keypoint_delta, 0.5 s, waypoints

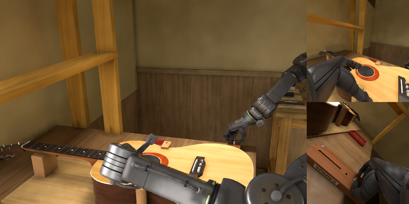R 319 573 1135, -5 100 2, -95 -6 32, 6, tips 15 26 90, 15 53 92, 5 36 63, -8 34 56, -17 33 50. L -43 403 708, 50 69 53, 61 15 -78, 81, tips 13 10 103, 18 -89 104, 3 -90 105, -11 -90 102, -24 -88 86. Base. Camera 1479, -1 32 95, 100 4 0

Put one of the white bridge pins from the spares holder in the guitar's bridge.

R500506500496499502504499499t500502500i500496500m500500500r500500500l500500500 L500500500501500500501500500 B500500500
